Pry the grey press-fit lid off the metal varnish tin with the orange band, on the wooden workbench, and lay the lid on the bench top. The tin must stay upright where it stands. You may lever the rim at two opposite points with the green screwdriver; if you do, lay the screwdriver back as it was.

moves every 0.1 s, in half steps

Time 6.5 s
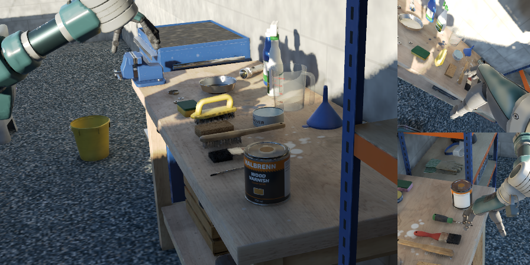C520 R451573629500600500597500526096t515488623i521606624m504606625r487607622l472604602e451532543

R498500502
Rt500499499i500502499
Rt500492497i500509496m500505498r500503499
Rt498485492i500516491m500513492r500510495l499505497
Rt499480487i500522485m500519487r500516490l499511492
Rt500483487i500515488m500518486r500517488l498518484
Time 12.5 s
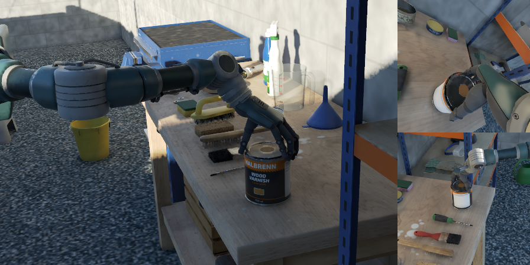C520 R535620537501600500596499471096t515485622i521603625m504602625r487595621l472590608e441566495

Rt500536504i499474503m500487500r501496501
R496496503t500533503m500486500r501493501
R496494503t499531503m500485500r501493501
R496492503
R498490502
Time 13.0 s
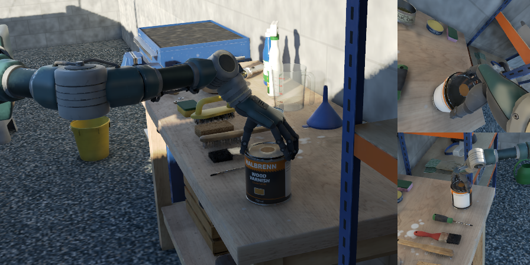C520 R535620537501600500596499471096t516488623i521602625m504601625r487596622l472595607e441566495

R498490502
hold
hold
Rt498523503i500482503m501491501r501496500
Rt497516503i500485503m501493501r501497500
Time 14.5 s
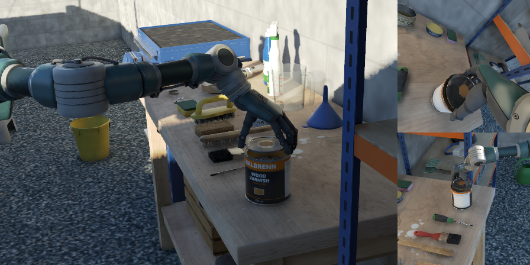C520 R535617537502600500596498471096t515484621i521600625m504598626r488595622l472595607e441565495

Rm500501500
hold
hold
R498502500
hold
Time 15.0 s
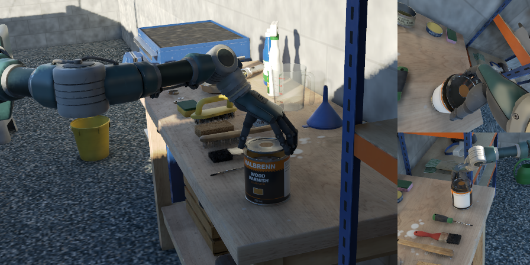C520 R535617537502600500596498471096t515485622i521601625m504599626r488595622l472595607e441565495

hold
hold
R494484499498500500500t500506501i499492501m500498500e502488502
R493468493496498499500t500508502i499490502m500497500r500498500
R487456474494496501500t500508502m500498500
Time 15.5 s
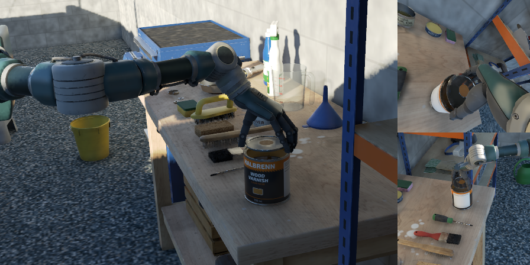C520 R534614536502600498596498471096t516486622i521601625m504598626r488595622l472595607e441563494

R482458455492494503500t499507502i500489502
R474466432492494503500
R467482415490494503500
R465506409488492502500
R468532417488492502500
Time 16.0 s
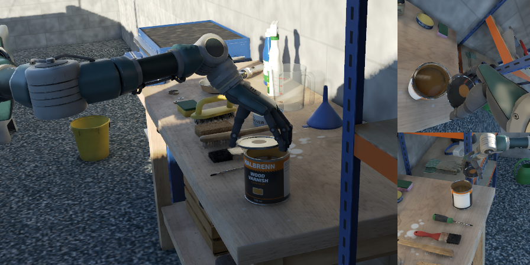C520 R528609517500599489597498477096t515485622i521600625m504598626r488594621l472595607e431562484

R476562438488494502500
R483584460488492502500
R491596479488492502500
R495598493488494502500
R496588501490494501500
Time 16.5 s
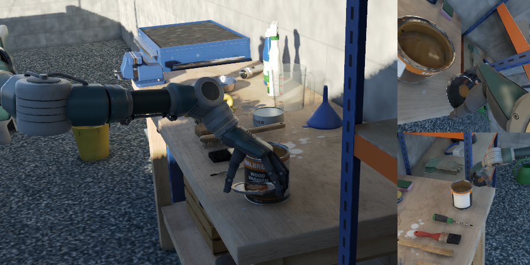C520 R525631506498598478599498484096t515485622i521600625m504598626r488594621l472595607e428568480

R497574506492494501500e516514514
R497554506494496501500
R498536504496498501500
R498524502496498499500
R498514502
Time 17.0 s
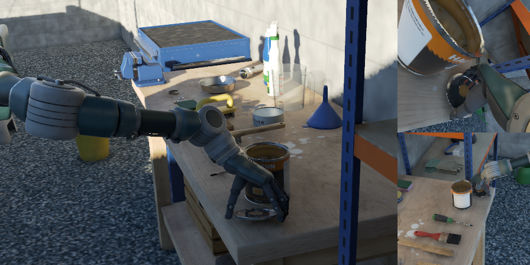C520 R525645507498596473599498488096t515485622i521600625m504598626r488594621l472595607e431571483

hold
hold
R498498502
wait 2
Ri499491502
R498496502
hold
R498496504
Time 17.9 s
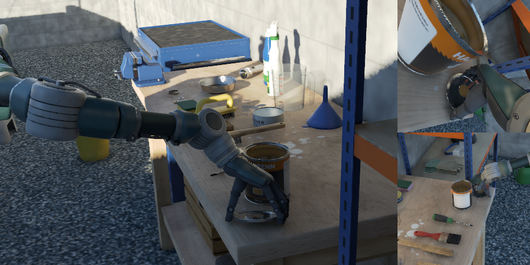C520 R525645507498596473599498488096t515485622i521601625m504598626r488594621l472595607e431571483

hold
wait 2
Rt499504501i499495501r500499500
Rt501500500i500499500r500500501
Rt500499499i500501500m500501500r500501500l500501500
Rt500498499i500501500m500502500r500502500l500502499
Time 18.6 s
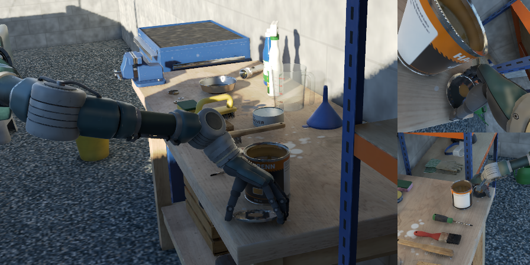C520 R525645507499596473599498488096t516484621i521602625m504598626r488595622l472595607e431571483

Rt499498498i500501500m500503500r500503500l500503499
Rt500497498i500502500m500504500r500503500l500504498
Rt500493496i500511495m500513496r500512499l499510495
Rt498490494i500513492m500516493r500519494l500514492
Rt498494496i500510493m500514493r500518493
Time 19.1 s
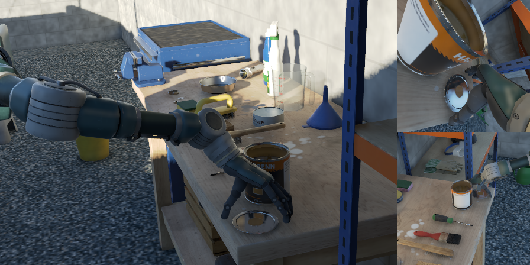C520 R525645507499596473599498488096t515475616i521613621m504613621r488611619l472607600e431571483

Rt500499499i500506496l501506495
Rt501503502i500503498m500503499l500504497
Rt502503502l500504497
hold
Rt500500499l499504497
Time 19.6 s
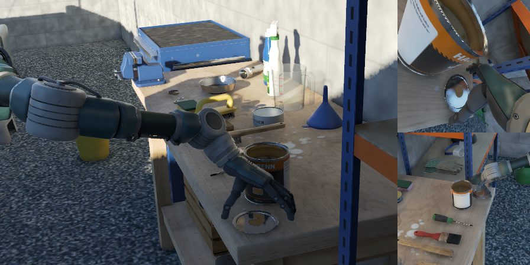C520 R525645507499596473599498488096t516477617i521617617m504618619r488618615l472613596e431571483

R498490502t499500500
R498478502
R496458501
R492440501
R486422498
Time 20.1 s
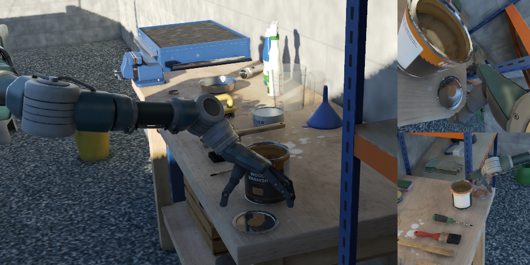C520 R524636507499596472599498488096t515477617i521617617m504618619r488618615l472615595e429569482

R480412499
R470410496
R458412495
R454426494
R456448496
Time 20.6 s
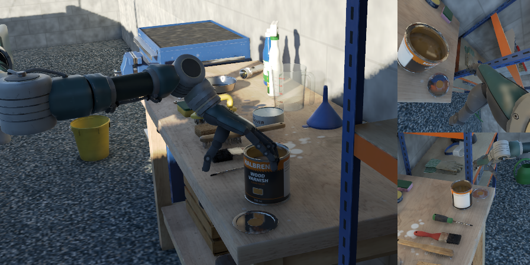C520 R515614505499596473599497488096t515477617i521617617m504618619r488618615l472615595e421564475

R468472498
hold
R496496501
hold
hold
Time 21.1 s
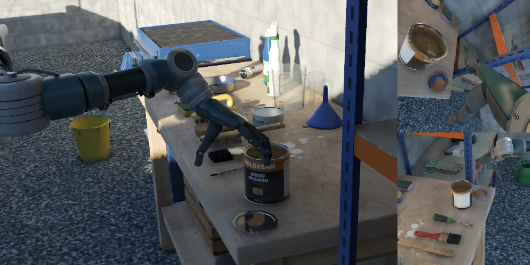C520 R512612505499596472599498488096t515477617i521617617m504618619r488618615l472615595e418564474

hold
hold
hold
hold
hold
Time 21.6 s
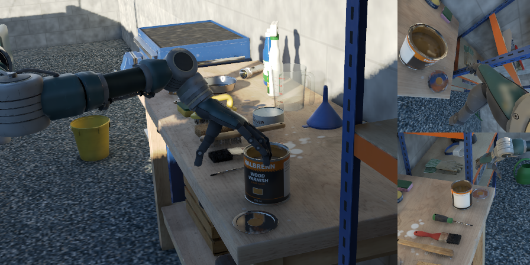C520 R512612505498596472599498488096t515477617i521617617m504618619r488618615l472615595e418564474

hold
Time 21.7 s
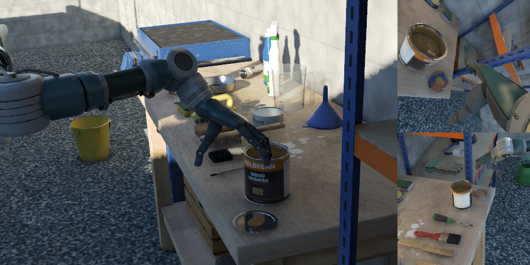C520 R512612505498596472599498488096t515477617i521617617m504618619r488618615l472615595e418564474

R498498502
done
